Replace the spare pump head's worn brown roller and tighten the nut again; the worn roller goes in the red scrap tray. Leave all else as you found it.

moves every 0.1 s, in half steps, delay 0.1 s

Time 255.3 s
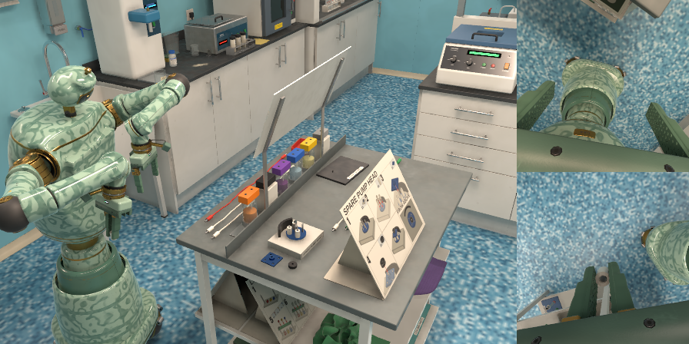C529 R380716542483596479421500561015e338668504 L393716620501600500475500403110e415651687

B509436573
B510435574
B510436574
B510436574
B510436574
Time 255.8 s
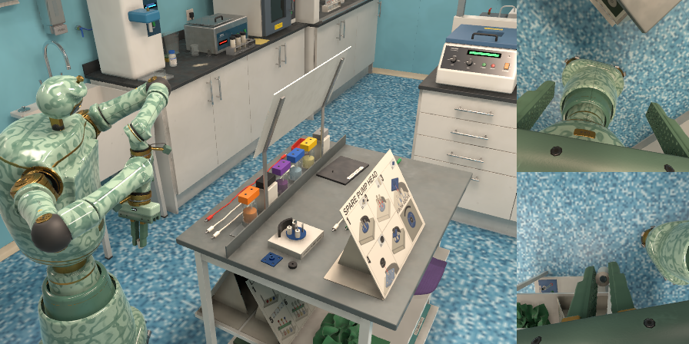C529 R406716530490596475407500536015e373668483 L395716609501600500504500400110e398651680

B509436572
B509437571
B509440569
B509441568
B508442566
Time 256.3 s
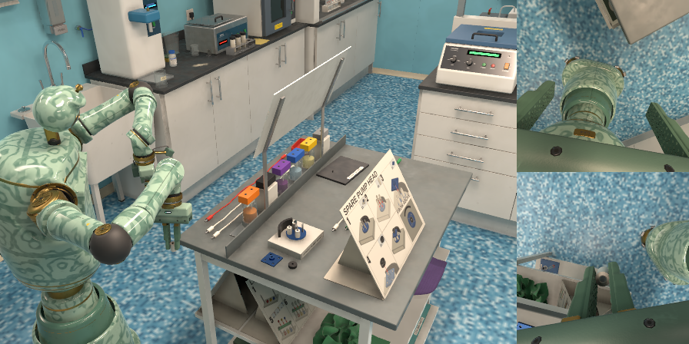C529 R431716525497596473401500510015e411668472 L400716599501600501530500404110e384651669

B508444563
B507447560
B507450557
B506453554
B506456550
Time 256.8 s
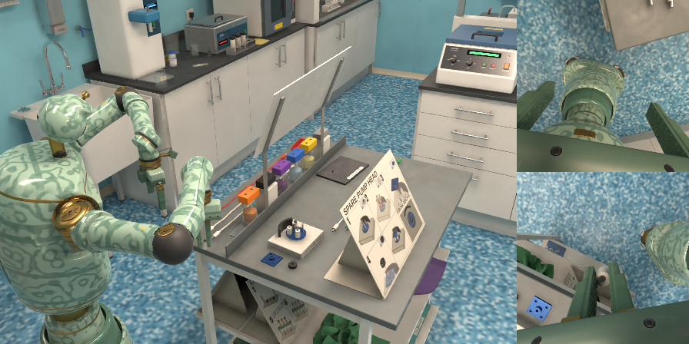C529 R451716527503596473401500489015e446668470 L406716592500600501549500413110e375651656

B505459547
B504463542
B504466539
B504470534
B503474530
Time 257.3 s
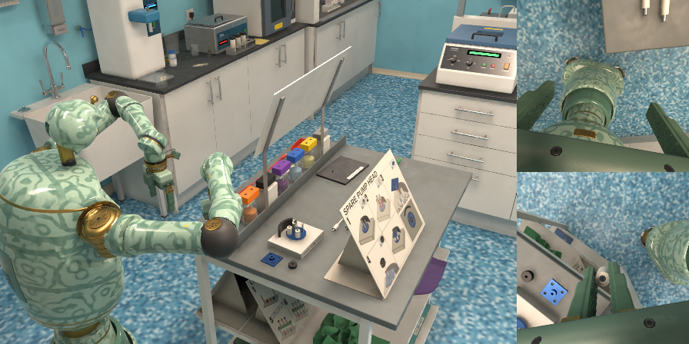C529 R468716532508596474404500471015e471668475 L411716588500600501564500423110e370651646

B502478524
B502483520
B501487515
B501491510
hold
